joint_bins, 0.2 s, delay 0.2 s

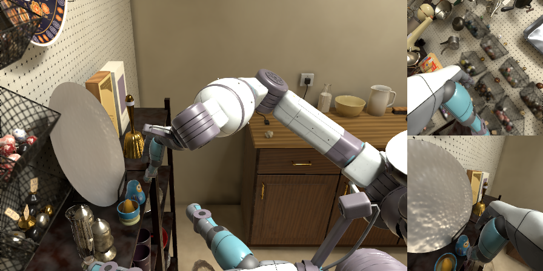R joints 153 30 -98 95 -110 113 -46, 809 -148 1290, 41 -2 -91, 24 -96 13, 35, tips 21 20 153, 21 97 154, 8 54 93. L joints 102 57 -17 119 52 -77 119, 713 319 1489, 71 -70 -9, -70 -71 2, 119, tips 21 13 152, 30 -130 154, 6 -130 154. Torso joints 380. Camera 653 608 1793, 0 -88 -47, -100 0 0

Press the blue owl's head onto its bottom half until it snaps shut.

124 136 130 134 125 118 128 76 128 128 128 128 128 128 128 128 128 129 127 127 128 127 127 128 255 128 128 128 128 128 128 128 128 128 128
